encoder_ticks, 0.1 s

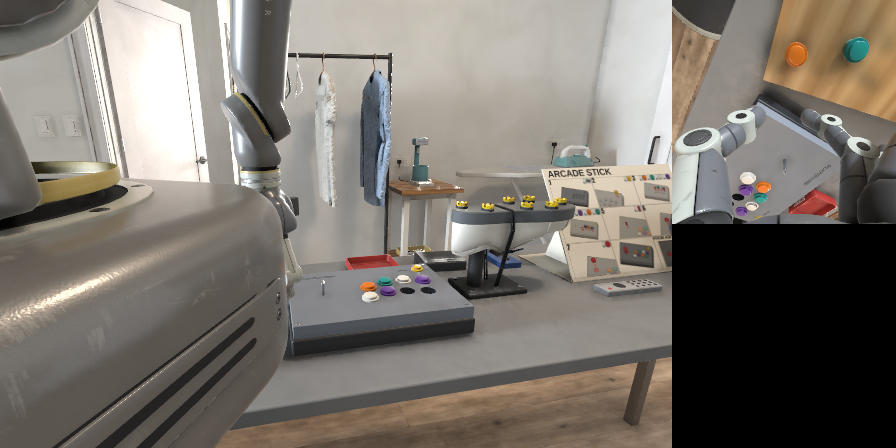R joints 4 37 24 128 -46 26 -19, 449 125 117, 0 0 -100, 42 91 0, 40, tips 0 -33 176, 30 124 157, 0 30 178, -30 124 157. Torso joints 850. Base. Camera 10 -178 377, 89 37 -27, 38 -93 -2
2089,2463,2316,3505,1530,2340,1833,40,0,-33,176,30,124,157,0,30,178,-30,124,157,850,0,0,2048

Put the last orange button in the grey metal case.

1997,2467,2274,3543,1519,2281,1938,41,0,-33,176,30,124,157,0,30,178,-30,124,157,850,0,0,2048
